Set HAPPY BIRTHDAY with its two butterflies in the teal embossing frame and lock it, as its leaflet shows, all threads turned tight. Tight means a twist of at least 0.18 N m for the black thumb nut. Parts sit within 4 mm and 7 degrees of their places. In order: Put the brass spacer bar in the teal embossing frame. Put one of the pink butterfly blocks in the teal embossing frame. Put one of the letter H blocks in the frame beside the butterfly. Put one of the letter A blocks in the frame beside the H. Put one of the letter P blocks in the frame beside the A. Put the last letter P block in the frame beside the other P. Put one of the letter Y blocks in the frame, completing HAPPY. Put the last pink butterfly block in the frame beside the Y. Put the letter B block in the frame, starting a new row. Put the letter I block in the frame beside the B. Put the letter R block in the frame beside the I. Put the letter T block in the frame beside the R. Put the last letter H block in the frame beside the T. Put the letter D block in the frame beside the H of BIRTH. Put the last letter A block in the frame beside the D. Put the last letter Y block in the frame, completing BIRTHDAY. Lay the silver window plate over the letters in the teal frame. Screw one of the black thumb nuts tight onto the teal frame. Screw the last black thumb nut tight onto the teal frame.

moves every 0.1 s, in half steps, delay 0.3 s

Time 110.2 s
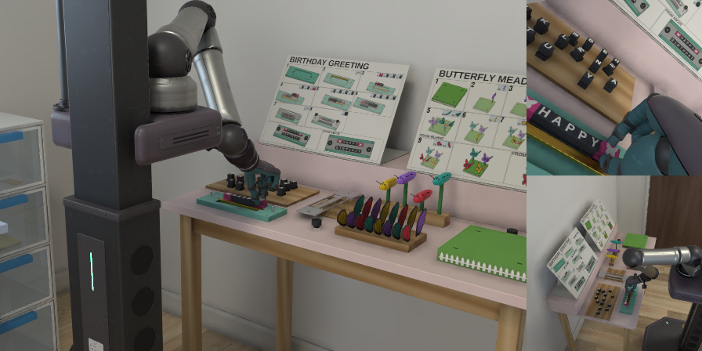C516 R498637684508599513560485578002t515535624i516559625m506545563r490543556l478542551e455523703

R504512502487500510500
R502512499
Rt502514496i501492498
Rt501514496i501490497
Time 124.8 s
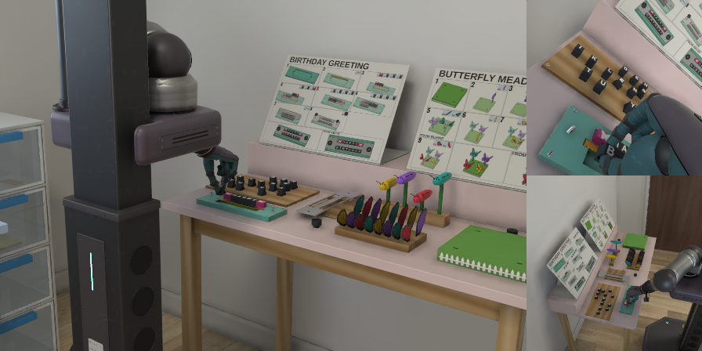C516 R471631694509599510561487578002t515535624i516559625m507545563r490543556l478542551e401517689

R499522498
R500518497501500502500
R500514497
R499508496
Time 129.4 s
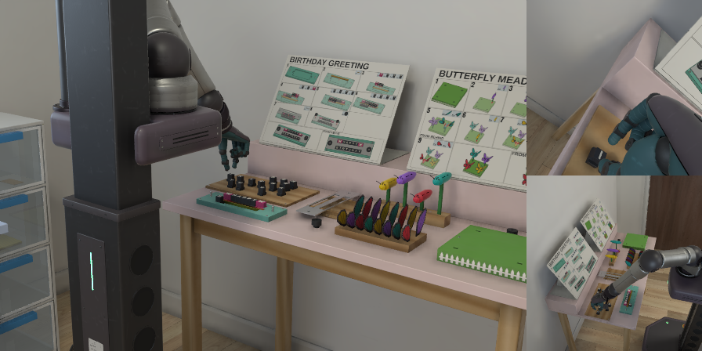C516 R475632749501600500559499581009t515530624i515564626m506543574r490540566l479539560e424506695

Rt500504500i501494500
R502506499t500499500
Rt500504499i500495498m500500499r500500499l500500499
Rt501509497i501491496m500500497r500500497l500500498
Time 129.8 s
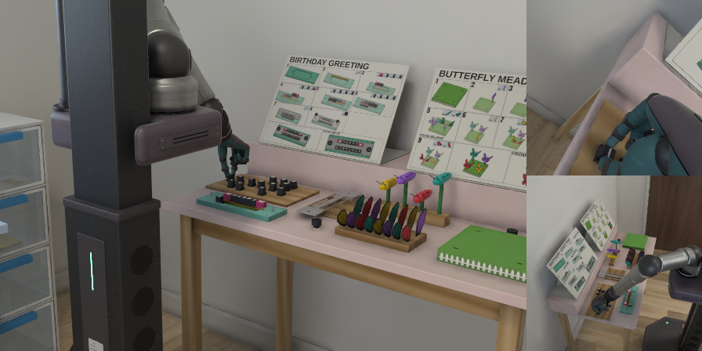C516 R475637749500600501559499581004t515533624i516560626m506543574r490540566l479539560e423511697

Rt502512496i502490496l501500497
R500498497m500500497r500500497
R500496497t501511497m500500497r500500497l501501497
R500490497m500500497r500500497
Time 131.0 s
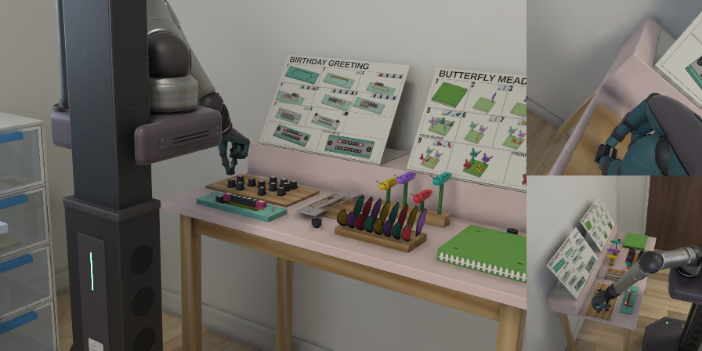C516 R475631748501600501559499580002t515533624i517557625m506544565r490541558l479540553e423507695

R498502350508502494500t502511497m500501499r499502499l500501500
R498504347508502494500
R498504350508502494500e445550493
R497504355508502494500
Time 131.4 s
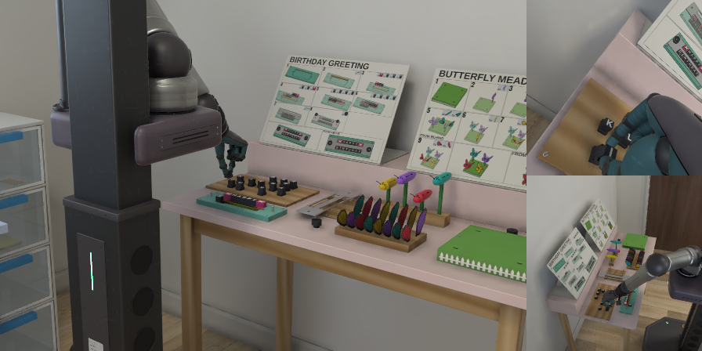C516 R474630729503600505560494580002t515533624i517557625m506544563r490542556l478541551e415505692

R496502368508502494500
R497502392506502495500
R499502421
R501502454
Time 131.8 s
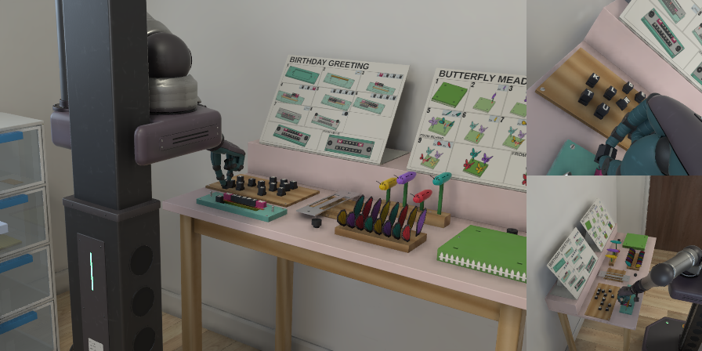C516 R474631705507599510560488579003t515533624i517557625m506545563r490543556l478542551e406512691

R500500477
hold
hold
hold
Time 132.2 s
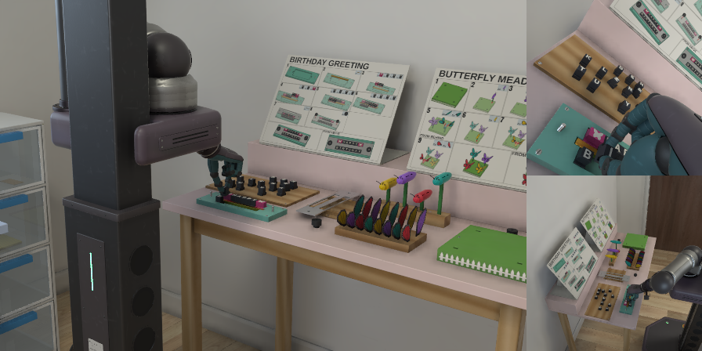C516 R474631693509599512561485578003t515533624i517557625m506545563r490543556l478542551e403520691

R503512498
R504524499501502502500e500530507
R504530499
R502526499
R500520497
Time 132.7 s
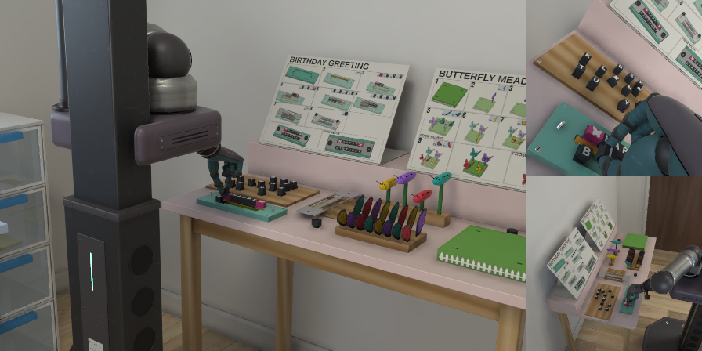C516 R474631692509599512561485578003t515533624i517557625m506545563r490543556l478542551e403521691

R499514496
R499508496
R498504494
R499504498494500505500
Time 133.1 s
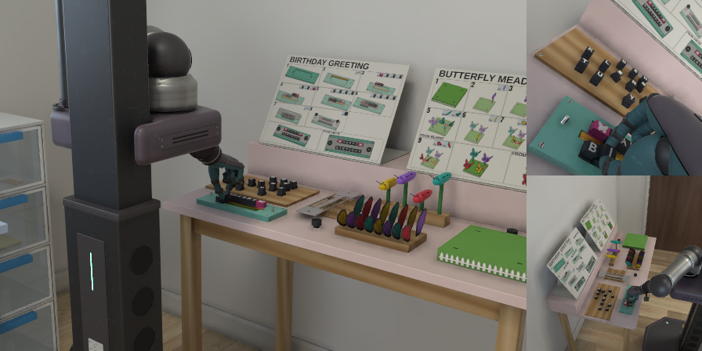C516 R474636692508599512561486578003t515533624i517557625m506545563r490543556l478542551e403526693

R501506502489500508500
R502508506484500512500
R505506506484500512500
hold
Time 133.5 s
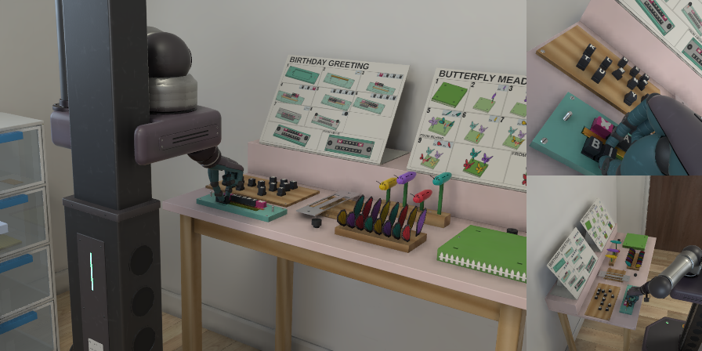C516 R474637692508599512561486578003t516533624i517557625m506545563r490543556l478542551e403527693

R501502502
hold
hold
R499502498t502508498i501493498
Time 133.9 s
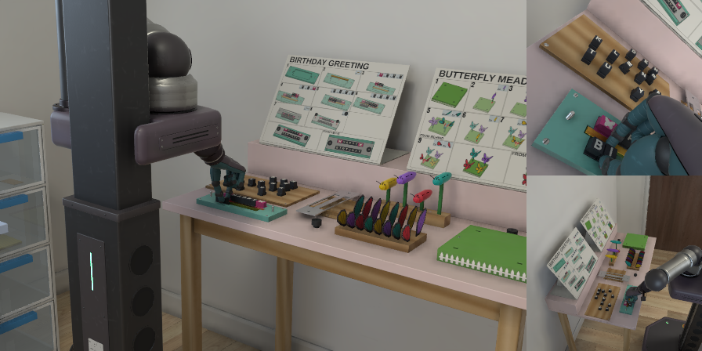C516 R474638693501600503562497578002t516534624i517558625m506545563r490543556l478542551e410521695

Rt500503499i500498499
R498502497t500499500i500501500
R496498495t500497500i500503500
R496492495t500496500i500503500
R498484497
R499472498t500499500i499502500m500500501r500499501l500500501e494472489
R502464499500498500500i499502500m500499505r500498504l501498503e496464488
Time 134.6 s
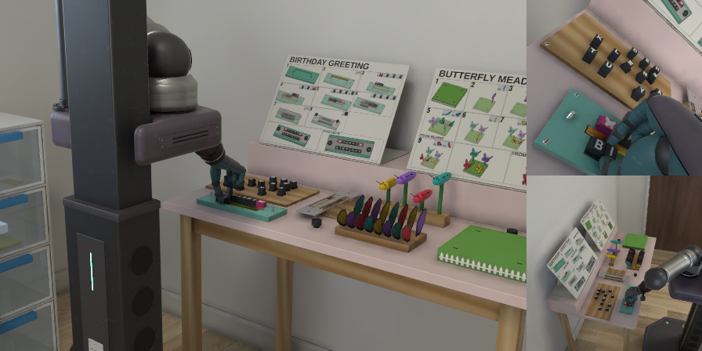C516 R474638693501600502562498578005t515533624i516560625m506545563r490543556l478542551e410520695

R510462503500494500500i499502500m500499504r500499503l501497504
R518466511500486500500m500499507r500499506l500499504
R532478523500474500500t500499500l500500503
R545488534500464500500m500501504l500500503
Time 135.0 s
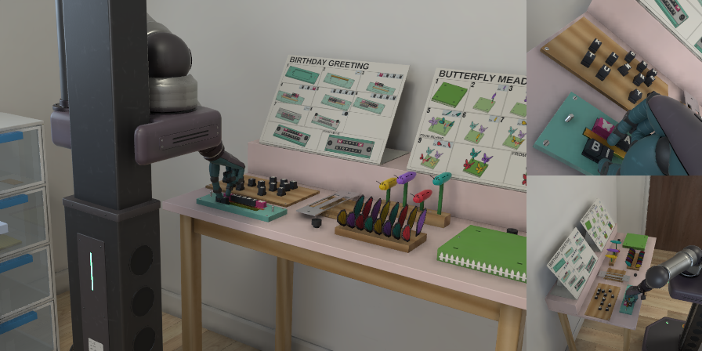C516 R473635693501600502562498578009t515530624i516563625m506544564r490542557l478541552e409517694

R555494541500456500500m500500502r500500502
R559498543500454500500m500500502r500500502e574518529
R559498543499452498500m500500502l501500501
R559498543499452498500m500500502r500500501l501500501
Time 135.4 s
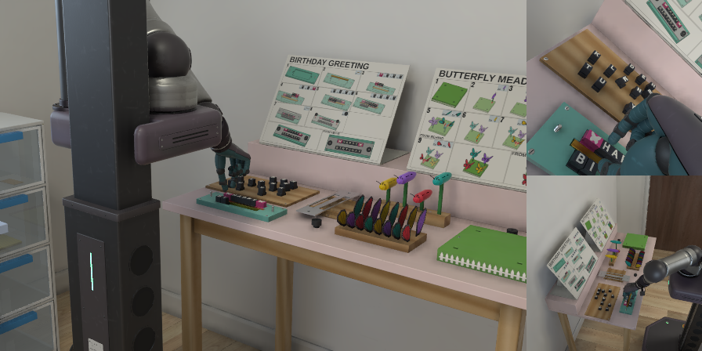C516 R478631696501600502552498585009t515529624i515564625m506544571r490541563l478540557e416513695

R558496544499452498500r500499501
R559498543500454500500e568524517
R559498543500454500500e564528515
R559498543500454500500e560530513
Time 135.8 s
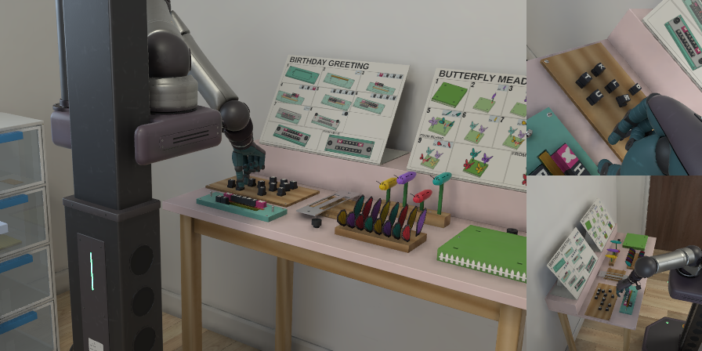C516 R487630704501600501527498596010t515529624i515564625m506543573r490541565l479540559e428516700

R559496543500454500500e560530510
R558496544500452500500
R558498544500452500500
R559498543500452500500
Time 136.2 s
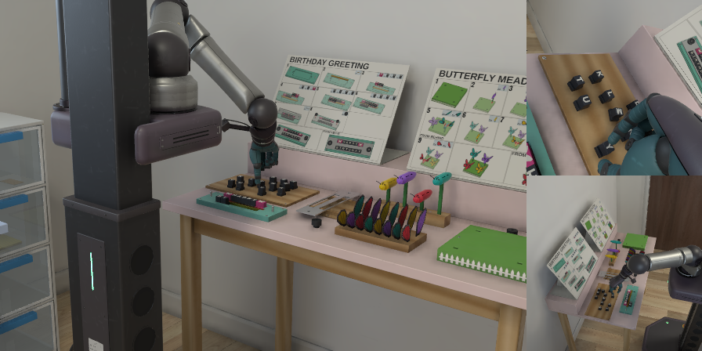C516 R497630712501600501500499600010t515529624i515564625m506543574r490540566l479540559e439520702

R559498543500454500500
R557498540500456500500
R547498533500462500500
R535498524500472497500
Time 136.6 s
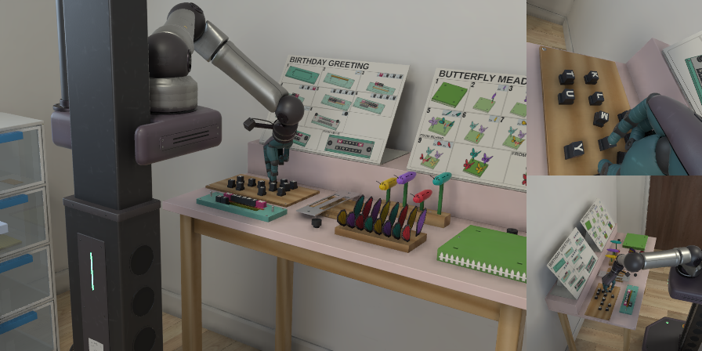C516 R507630719501600501472499596010t515529624i515564625m506543574r490540566l479540559e449525703

R520498513502484499500
hold
R503498500500498500500
hold
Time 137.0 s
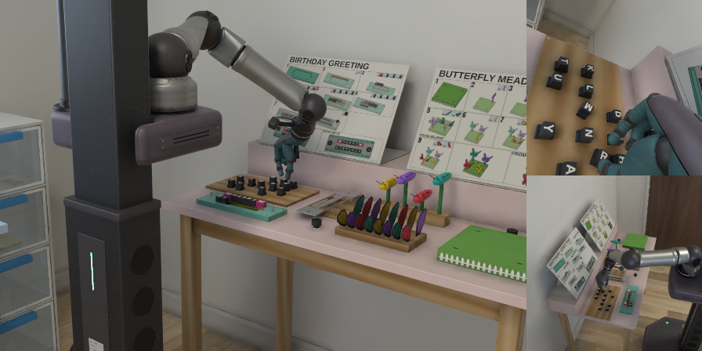C516 R515630726501600500451500587010t515529624i515564625m506543574r490540566l479540559e459530703

hold
hold
R500514497
R500528497501500502500e506524501
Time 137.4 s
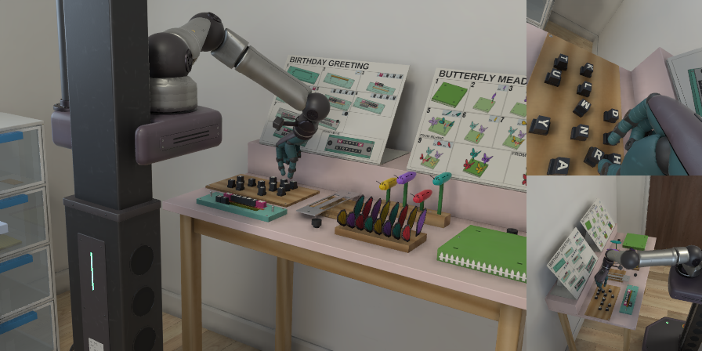C516 R516630727501600501448500586010t515529624i515564625m506543574r490540566l479540559e460530703

R500538497e513532500
R499534498t500504500i500495500e510528500
R499526498501502502500e507520500
R499518498i501495500
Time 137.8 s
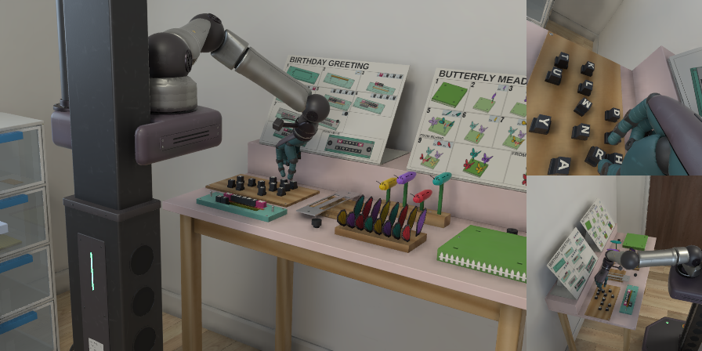C516 R516632727501600501448500586010t515529624i515564625m506543574r490540566l479540559e460532703

Rt500503500i501495500
R500504497t500499500i500498500
Rt500503499i500496498
Rt501508498i501492497m500500497r500500497l500500498
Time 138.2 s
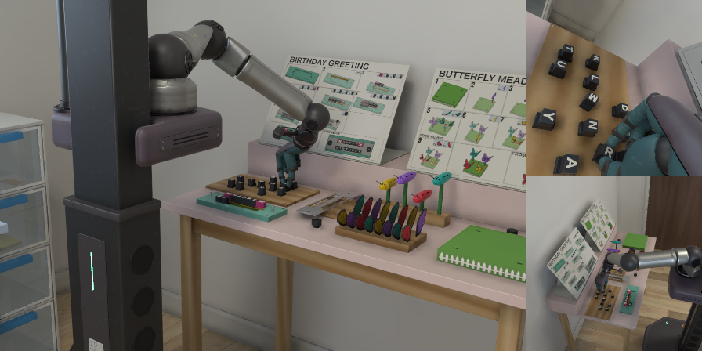C516 R516637727500600501449499586004t515532624i516560625m506543574r490540566l479540559e462536703

Rt501511497i502490497
Rm500500497r500500497l501500497
R500496497t501511497m500500497r500500497
R500488497i501490496m500500497l501501498
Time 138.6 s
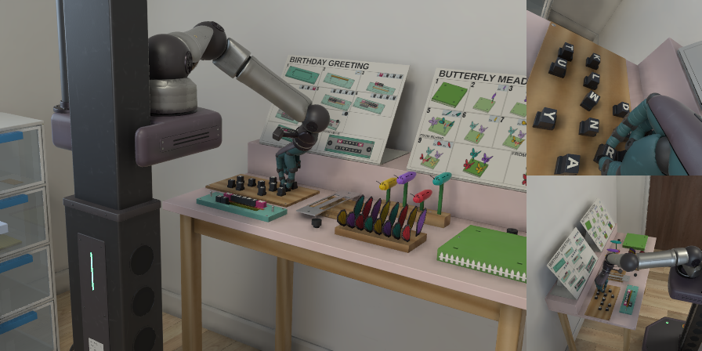C516 R516638727500600501449499586003t515533624i516558625m506543573r490540565l479540559e462536703

R500478497m500500497r500500497l500501498
R499466498m500500497l500500498
R496460495500502500500m500500497r500501497l500500498
R489460488500508500500
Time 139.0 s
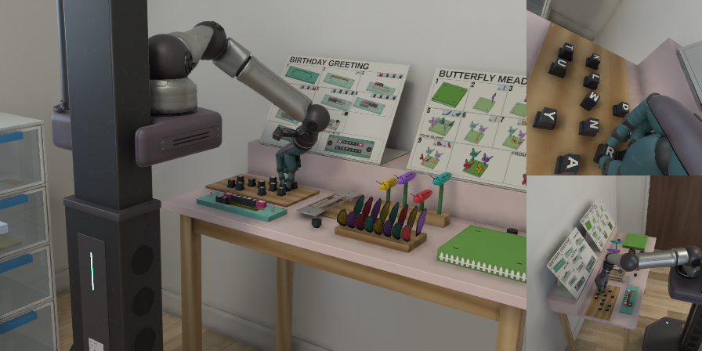C516 R516637727500600501449499586002t515533624i516558625m507544569r490540561l479540555e462536703

R478470477503520500500m500500497r500501498l500501498
R464484465504532499500
R453496453504542499500e447466502
R446500448503546498500m500501499r500501499l500501499e441472501
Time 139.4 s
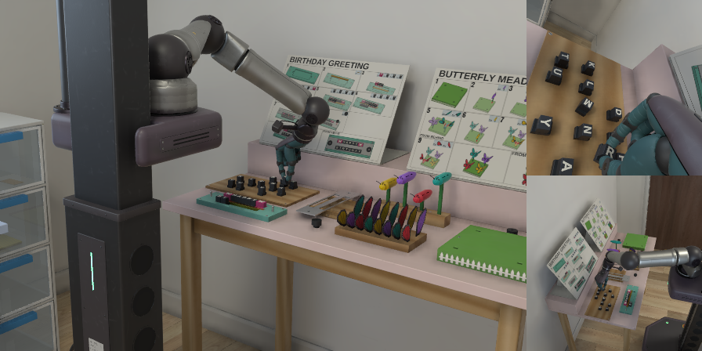C516 R516632726500600501450499587002t515533624i516557625m507544566r490541558l478540553e460531703

R447502445504548499500e438472501
R447502445504548499500
R447502445504548499500r499502499
R447502445504546499500
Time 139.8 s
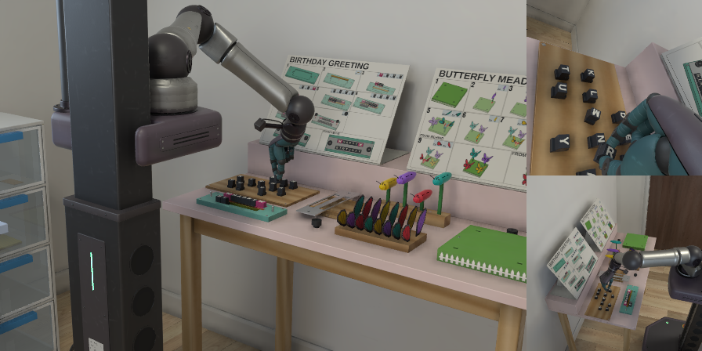C516 R510630721501600503466497594002t515533624i516557625m507544563r490541557l478541551e452525703

R445502446506546498500
R447502445507546500500e445486493
R447502445507548500500e442488493
R447502445506548501500e443492490
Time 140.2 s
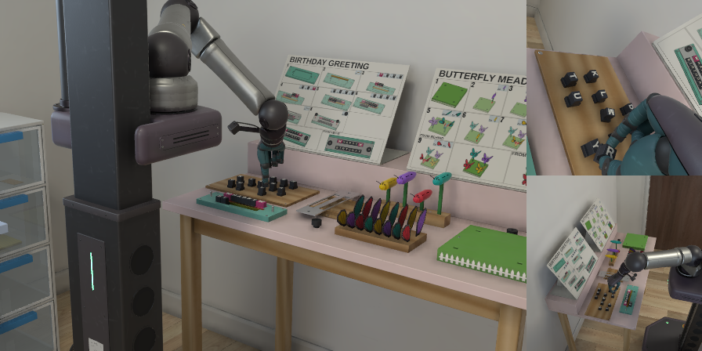C516 R501630713503600505494495600003t515533624i516557625m507545563r490543556l478542551e443520703

R447502445506548501500e442490489
R447502445506548501500e442494486
R448502447507546502500e440496487
R450500450507544502500e444496485
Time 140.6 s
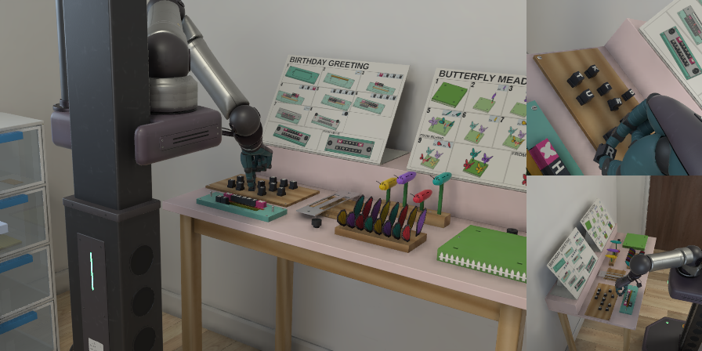C516 R491631703505600509524490597003t515533624i516557625m507545563r489543556l478542551e434518701

R458500457506538501500e448496484
R468500467506530501500
R480500477503518500500
R489500486
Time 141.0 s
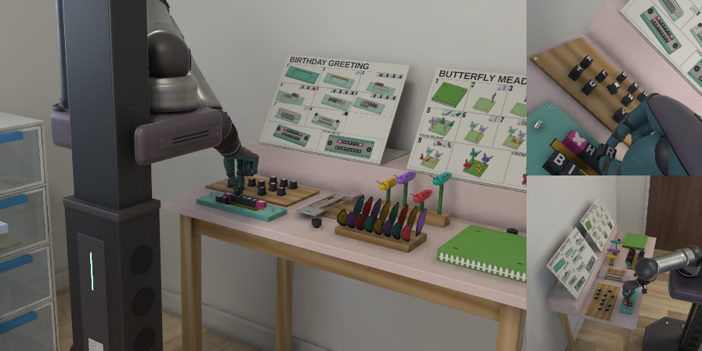C516 R483631695506599511546488588003t515533624i516557625m507545563r489543556l478542551e424517699

R497500492500504500500
hold
hold
hold
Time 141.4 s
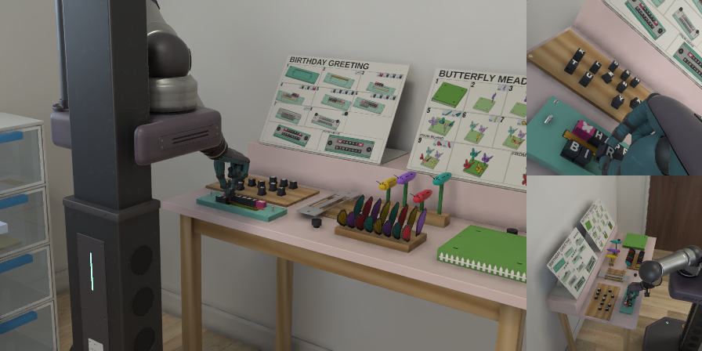C516 R478631690508599512560486578003t515533624i516557625m507545563r489543556l478542551e419517698

R502510499500498500500
R503520498500496500500
R505526496
R502522496
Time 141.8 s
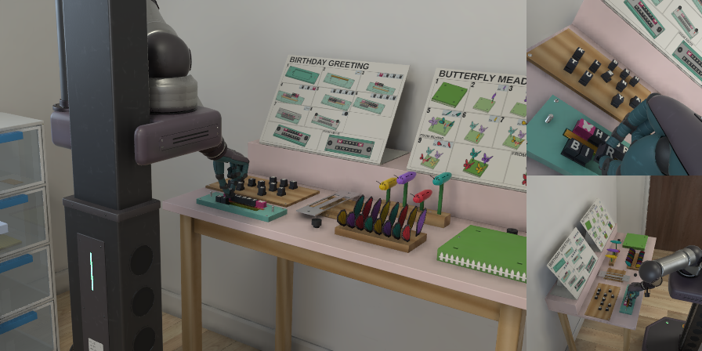C516 R477631690508599512561486578003t515533624i516557625m507545563r489543556l478542551e419517698

R502516496
R500512497
R499508496
R496506495500500503500
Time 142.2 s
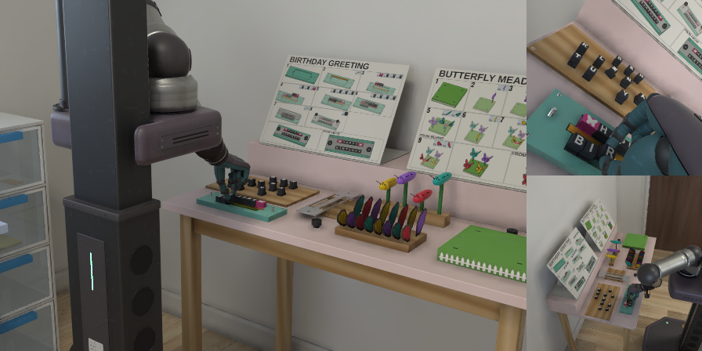C516 R478635690508599512560486579003t515533624i516557625m507545563r489543556l478542551e420521699

R496504498495500506500t502511496i502491497
R498506501489500508500
R502506506486500511500
R505508506486500511500
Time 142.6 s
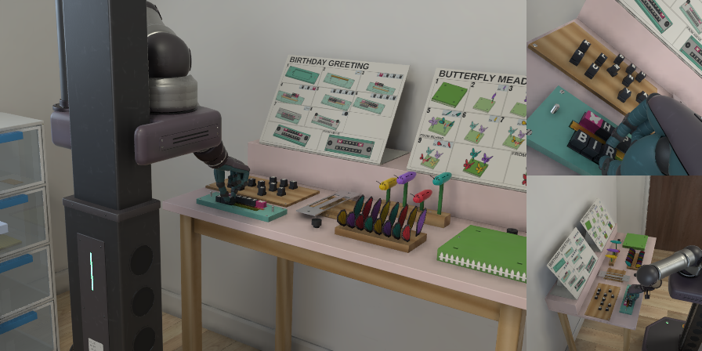C516 R478637689507599512560487579003t515533624i516557625m507545563r489543556l478542551e420523700

R504504505489500508500
hold
hold
hold
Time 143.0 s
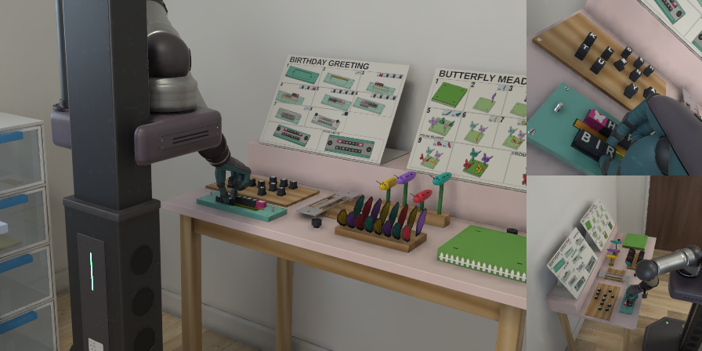C516 R477638690501600504560496580002t516534623i517558625m507545563r489543556l478542551e424519700

hold
R499502498t500505499i500495499
R498502497t500501500i500499500
R496500495t500498500i500502500
R495498494t500496500i500504500
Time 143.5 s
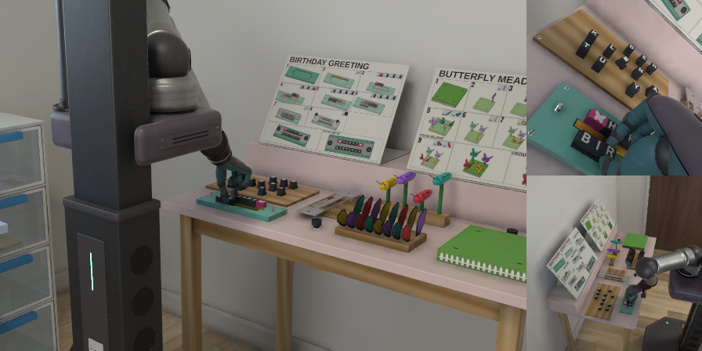C516 R477638690500600502560499580002t516534623i517558625m507545563r489543556l478542551e426516699

R496492495
R498484497t500499500
R500472497i499503500m500499504r500498504l501498503e493472490
R500464500i499502500r500499503l500499503
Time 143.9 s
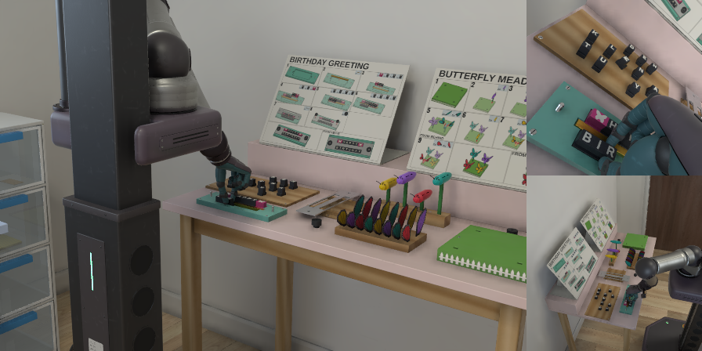C516 R477638690500600502560498580006t516531624i516560625m507545563r489543556l478542551e425517699

R500462517500498500500m500498505r500498507l501498505
R500466537500496500500t499500501m499500506r500500504
R499478573500494500500r500500504
R499486603500492500500m500501504r500500502l500500502
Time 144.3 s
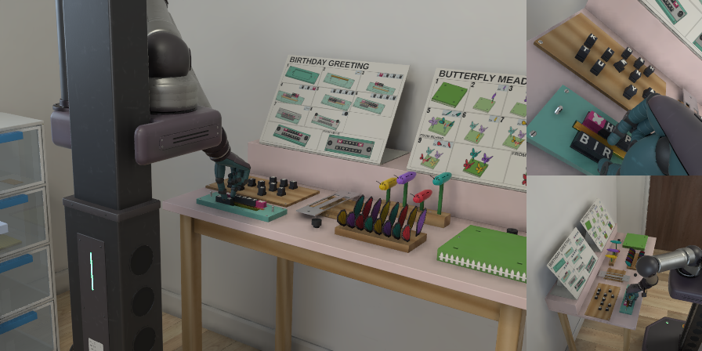C516 R477635690500600502560498580009t516530624i516564625m507544566r490542558l478541553e425513698

R499492626499490498500r500500502
R499494633499488498500m500500502r500500502l500500502e500476487
R500496634499488498500
R500496630499488498500r500499501
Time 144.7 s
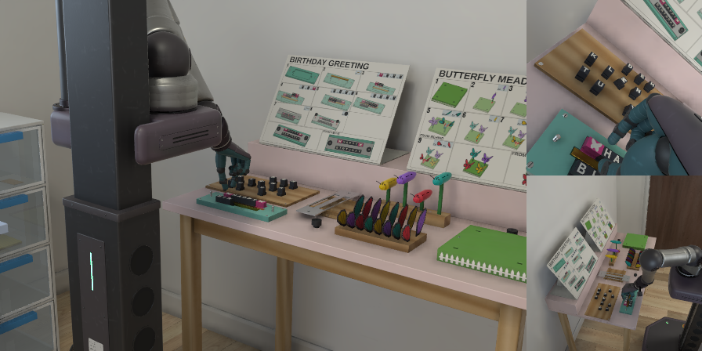C516 R477631700500600502558499581009t515530625i515564625m506544572r490541563l478539557e425504695

R500496607m500500501l501500501
R500496580502494499500r500499501
R501496544502496499500
hold
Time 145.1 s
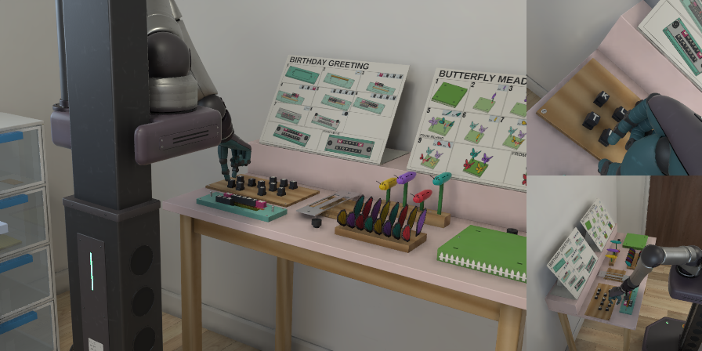C516 R476630723500600501552499585009t515530625i515564625m506543574r490541565l478539559e426500693

hold
hold
hold
R499514498
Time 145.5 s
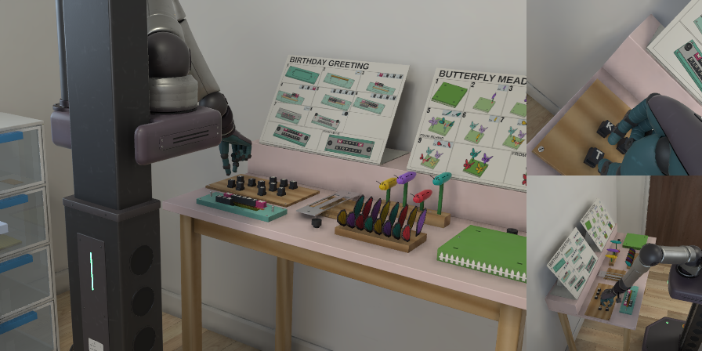C516 R477630733501600501550499587009t515530625i515564625m506543574r490540566l479539560e428500694

R499528498
R499538498
R500534497501500502500t500506500i500495500
R502526496
R500518497t500506500i500494500
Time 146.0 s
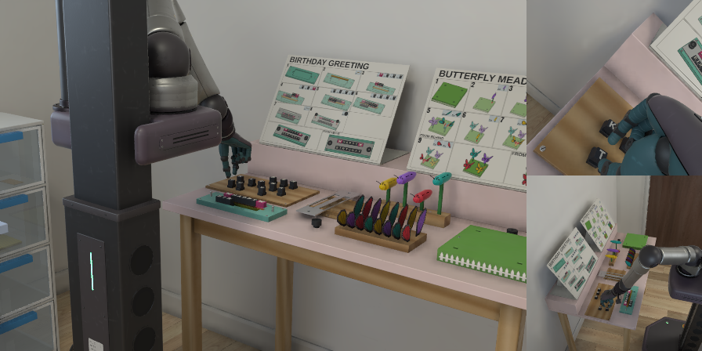C516 R476633734501600501550499587009t515530625i515564625m506543574r490540566l479539560e428502694

Rt500501499i500498499
Rt501506498i501494498m500500499r500500499l500500499
Rt501510497i501490497m500500497r500500497l500500497
Rt502513496i502489496
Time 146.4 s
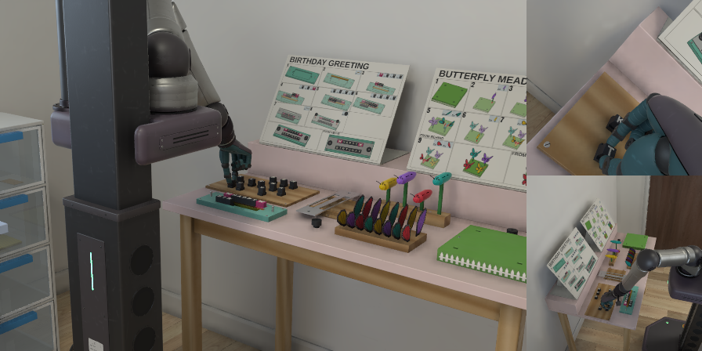C516 R476637733500600501550499587003t515534625i515560626m506543574r490540566l479539560e428507697

Rt501512496m500500497r500500497l501500497
Rt501512496i502489496m500500497r500500497
R502496499m500500497l501501498
R500488497m500500497r500500497l500501498
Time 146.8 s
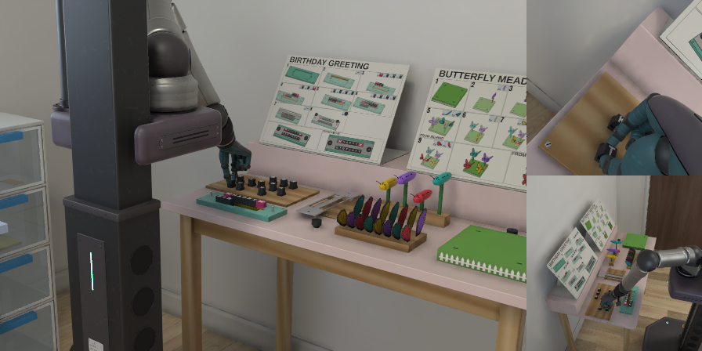C516 R476638733500600501550499587001t515535624i516559625m506544572r490540563l479539557e428508697

R500476497
R500464497m500500497r500501497l500500498
R502460489500502500500
R502464473m500500497r500501498l500501498
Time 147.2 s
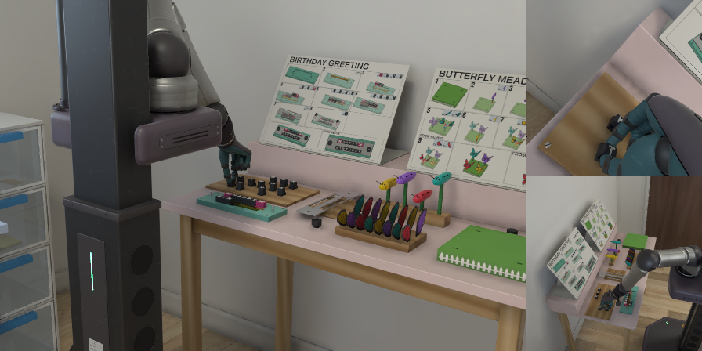C516 R476637734500600501550499587001t515535624i516559625m506544569r490540561l479540554e428507697

R505474446503504498500e478484487
R506486418505506496500m500501498r500501499e464504492
R507496392508510494500e457522499
R510502380508510494500e462534506
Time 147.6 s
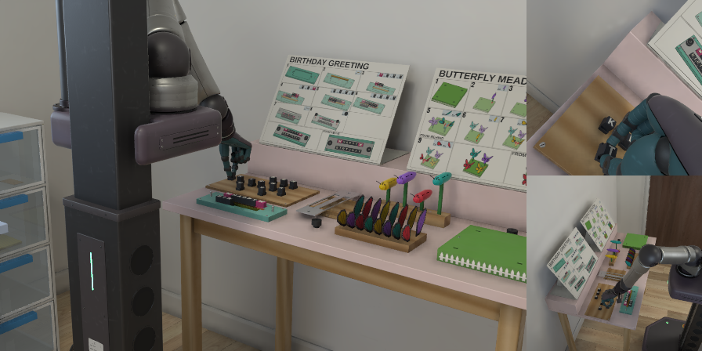C516 R477631731501600501550499586001t515535624i516559625m507544565r490541557l478541552e428501694

R512504376508510494500m500500499r500501499
R512504376509510496500
R509504378509510496500
R508504384509510496500
